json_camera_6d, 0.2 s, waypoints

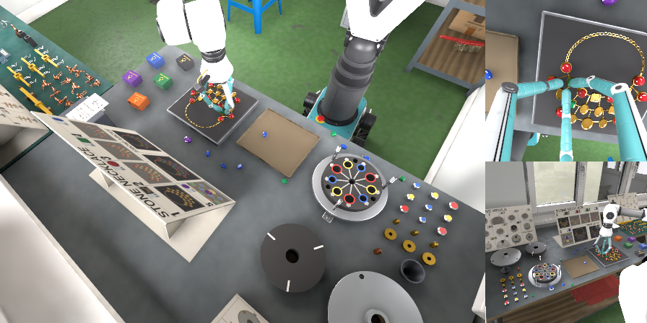R -57 -168 795, 7 46 89, -53 -74 42, 11, tips 0 -12 199, 12 7 200, -8 5 199. Base. Camera 668, -7 -46 -88
{"arm": {"position": [-0.057, -0.168, 0.795], "rotation": [-0.846, 0.497, -0.194, -0.529, -0.737, 0.421], "gripper": 0.011, "thumb": [0.000, -0.012, 0.199], "index": [0.012, 0.007, 0.200], "middle": [-0.008, 0.005, 0.199]}, "base": [0.000, 0.000, 0.000]}

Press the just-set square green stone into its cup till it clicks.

{"arm": {"position": [-0.002, -0.162, 0.775], "rotation": [-0.757, 0.602, -0.254, -0.650, -0.654, 0.387], "gripper": 0.038, "thumb": [0.000, -0.025, 0.200], "index": [0.023, 0.013, 0.200], "middle": [-0.021, 0.012, 0.200]}, "base": [0.000, 0.000, 0.000]}
